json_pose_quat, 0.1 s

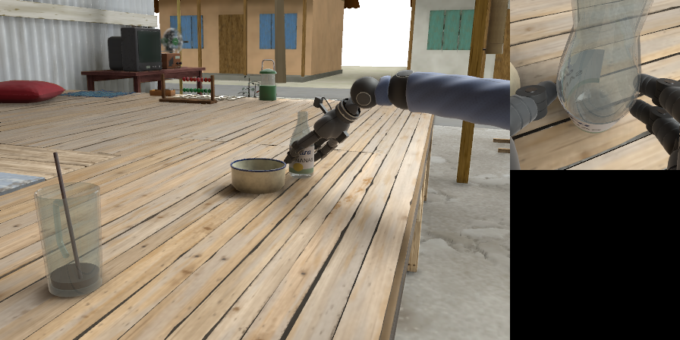R 1012 -562 62, 72 1 -70, 2 -100 0, 79, tips 0 -51 177, 15 50 178, -15 50 178. Camera 175 495 349, 67 -70 -24, -72 -70 0
{"arm": {"position": [1.012, -0.562, 0.062], "rotation": [0.003, -0.921, -0.010, -0.390], "gripper": 0.079, "thumb": [0.000, -0.051, 0.177], "index": [0.015, 0.050, 0.178], "middle": [-0.015, 0.050, 0.178]}}

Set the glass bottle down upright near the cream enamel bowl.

{"arm": {"position": [1.005, -0.563, 0.068], "gripper": 0.094, "thumb": [0.000, -0.059, 0.177], "index": [0.015, 0.058, 0.178], "middle": [-0.015, 0.058, 0.178]}}
